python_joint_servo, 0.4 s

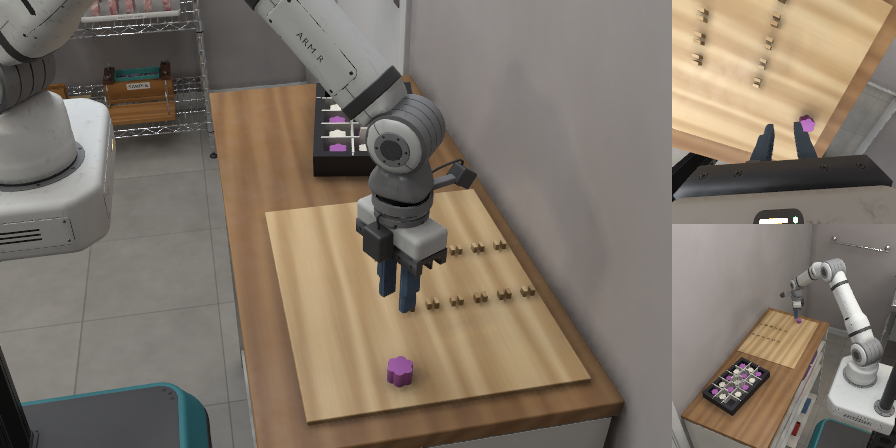R joints 38 45 88 0 47 -64, 536 -372 101, 0 1 -100, 43 -90 -1, 27. Torso joints 544. Base. Camera 325 -1080 723, 15 80 -57, 98 -19 -1
arm.servo_j([0.665, 0.786, 1.538, 0.005, 0.823, -1.113])
arm.gripper.move(0.027)
torso.move(0.544)
base.move(0.000, 0.000, 0.000)

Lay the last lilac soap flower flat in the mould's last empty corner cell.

arm.servo_j([0.735, 0.870, 1.428, 0.000, 0.846, -1.175])
